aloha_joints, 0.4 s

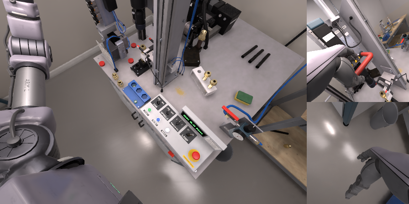R joints -29 11 63 0 -40 0, 7 -413 589, -67 -19 -71, 73 -5 -68, 96, tips 15 -12 123, 26 106 124, 5 106 125, -16 106 122, -40 102 103. L joints 58 64 83 99 -95 -27, 516 513 1397, 30 -28 -91, -68 61 -41, 46, tips 14 -19 124, 24 -86 125, 5 -74 123, -12 -42 62, -27 -38 57. Torso joints 547. Base. Head 40 68. Camera 204 36 1635, 29 24 -93, 64 -77 0
[1.014, 1.114, 1.455, 1.734, -1.657, -0.474, 0.48, 0.014, -0.019, 0.124, 0.024, -0.086, 0.125, 0.005, -0.074, 0.123, -0.012, -0.042, 0.062, -0.027, -0.038, 0.057, -0.500, 0.199, 1.103, -0.006, -0.707, 0.006, 1.00, 0.015, -0.012, 0.123, 0.026, 0.106, 0.124, 0.005, 0.106, 0.125, -0.016, 0.106, 0.122, -0.040, 0.102, 0.103, 0.547, 0.000, 0.000, 0.000, 0.693, 1.189]

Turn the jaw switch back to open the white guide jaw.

[0.946, 1.185, 1.534, 1.978, -1.569, -0.506, 0.46, 0.015, -0.019, 0.124, 0.023, -0.081, 0.125, 0.005, -0.075, 0.125, -0.012, -0.041, 0.066, -0.027, -0.037, 0.059, -0.500, 0.199, 1.104, -0.006, -0.707, 0.006, 1.00, 0.015, -0.012, 0.123, 0.026, 0.105, 0.124, 0.005, 0.106, 0.125, -0.016, 0.106, 0.122, -0.040, 0.102, 0.103, 0.547, 0.000, 0.000, 0.000, 0.690, 1.189]
